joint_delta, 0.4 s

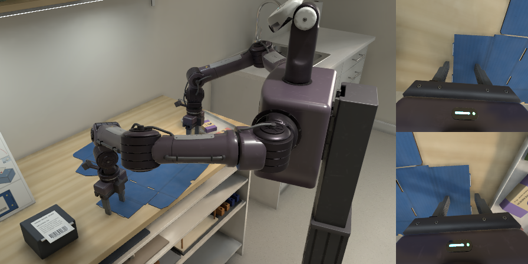R joints 93 59 -112 90 -68 4 130, 493 -343 14, 1 6 -100, -15 -99 -6, 60. L joints 91 27 -111 70 -68 11 127, 572 169 15, -1 -7 -100, -14 -99 7, 61. Torso joints 740. Base. Camera -35 983 850, 31 -81 -49, -93 -36 1

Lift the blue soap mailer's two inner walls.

R510501514520487506516499 L509501515521488501516499 B500500500
